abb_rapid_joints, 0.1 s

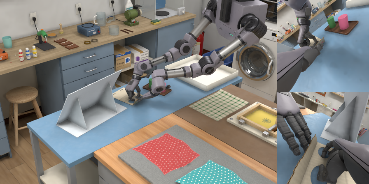R joints 40 -6 39 23 -51 -27, 649 -120 -2, -11 20 -97, 91 41 -2, 12, tips 16 26 108, 22 62 110, 5 45 63, -12 43 56, -28 41 50. L joints 39 -15 46 19 -75 -67, 580 31 20, -8 7 -99, -28 96 9, 29, tips 56 -104 74, 30 -144 97, 5 -152 103, -20 -143 99, -44 -120 89. Torso joints 661. Base. Camera 1295 1854 1212, -28 -83 -49, -95 32 0
T_ROB_R: MoveAbsJ [40.5,-6.1,38.6,23.1,-50.8,-26.9], vmax, fine, tool0;
T_ROB_R: g_MoveTo 12.1;
T_ROB_R: Set_thumb [15.7,26.2,108.0];
T_ROB_R: Set_index [22.2,61.7,109.9];
T_ROB_R: Set_middle [5.0,44.9,62.8];
T_ROB_R: Set_ring [-11.7,42.6,55.9];
T_ROB_R: Set_little [-27.8,40.5,50.4];
T_ROB_L: MoveAbsJ [39.1,-15.4,45.9,18.8,-75.2,-66.7], vmax, fine, tool0;
T_ROB_L: g_MoveTo 28.8;
T_ROB_L: Set_thumb [56.1,-103.8,74.0];
T_ROB_L: Set_index [30.3,-143.5,96.7];
T_ROB_L: Set_middle [5.0,-151.7,103.4];
T_ROB_L: Set_ring [-19.9,-143.1,98.8];
T_ROB_L: Set_little [-43.7,-119.6,88.6];
Set_torso [660.6];
Set_base [0.0,0.0,0.0];

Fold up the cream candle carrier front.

T_ROB_R: MoveAbsJ [40.4,-6.1,37.7,23.5,-50.2,-27.6], vmax, fine, tool0;
T_ROB_R: g_MoveTo 0.0;
T_ROB_R: Set_thumb [16.9,35.1,105.0];
T_ROB_R: Set_index [21.2,50.1,104.6];
T_ROB_R: Set_ring [-11.6,42.6,55.8];
T_ROB_R: Set_little [-27.6,40.6,50.4];
T_ROB_L: MoveAbsJ [40.1,-15.7,44.9,19.3,-74.5,-66.7], vmax, fine, tool0;
T_ROB_L: g_MoveTo 29.8;
T_ROB_L: Set_thumb [55.9,-103.9,74.0];
T_ROB_L: Set_index [30.1,-142.8,97.2];
T_ROB_L: Set_middle [5.0,-153.8,100.8];
T_ROB_L: Set_ring [-20.8,-148.1,92.7];
T_ROB_L: Set_little [-44.0,-121.4,85.8];
